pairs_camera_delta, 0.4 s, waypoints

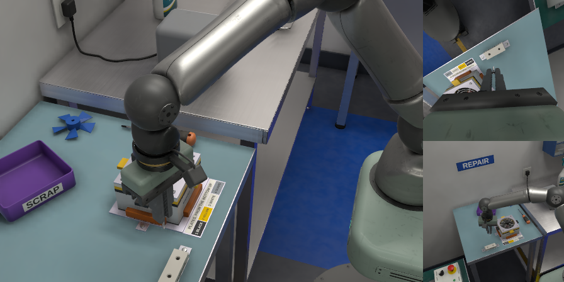R -81 117 852, 0 76 65, -67 48 -56, 7. Base. Camera 1586, 0 -76 -65

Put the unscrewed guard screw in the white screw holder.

position x=+8 y=+68 z=+9 rotation rx=+0.1 ry=+9.6 rz=+8.2 grip=-7 | base forward=+0 left=+0 turn_left=+0.0
